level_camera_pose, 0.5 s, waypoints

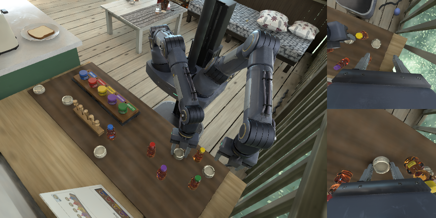R 173 767 411, -4 98 -20, 98 1 -19, 50. L 315 622 308, 5 99 11, 90 0 -44, 68. Base. Camera 1577, 10 75 65, 99 -13 0
R543692353496598480598501481050 L579655327505599511590500456068 B500500500

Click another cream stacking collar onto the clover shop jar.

R537682357496598480598500481038 L578661329
